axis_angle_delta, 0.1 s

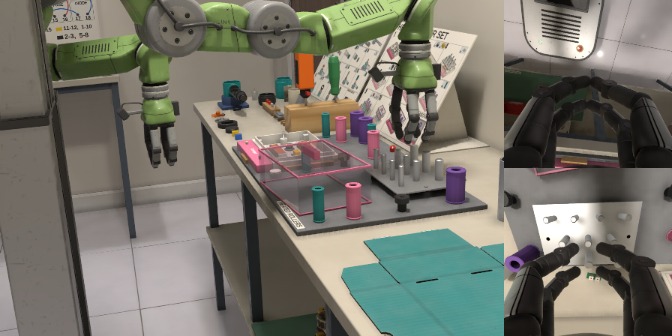R 620 -107 891, -2 0 -100, 0 100 0, 21, tips 18 -19 147, 18 19 147, -18 19 147, -18 -19 147. L 142 183 811, 0 0 -100, -14 99 0, 0, tips 18 10 143, 18 -4 144, -18 -8 143, -18 6 143. Base. Camera 51 -1343 1245, 18 94 -29, 98 -21 -6

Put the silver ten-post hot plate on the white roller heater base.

right position: 0.9 0.1 -1.5; rotation: 0.03 -1.00 0.06 1.4; gripper: 2.1; thumb: 0.0 0.0 0.0; index: 0.0 0.0 0.0; middle: 0.0 0.0 0.0; ring: 0.0 0.0 0.0
left position: -0.1 0.0 0.0; gripper: 0.3; thumb: 0.0 0.3 0.1; index: 0.0 -0.3 0.2; middle: 0.0 -0.3 0.1; ring: 0.0 0.3 0.1
base: 0.0 0.0 0.0
